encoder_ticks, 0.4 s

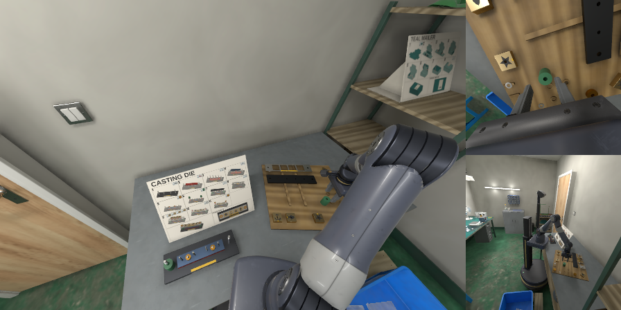R joints 30 48 82 0 51 -129, 486 -243 95, -1 1 -100, 99 15 -1, 46. Torso joints 537. Base. Head 9 45. Camera 22 164 765, 70 11 -71, 16 -99 0
2386,2596,2976,2050,2625,586,46,537,0,0,2048,2150,2559

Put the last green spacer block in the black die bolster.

2388,2615,2971,2049,2603,590,46,537,0,0,2048,2150,2559
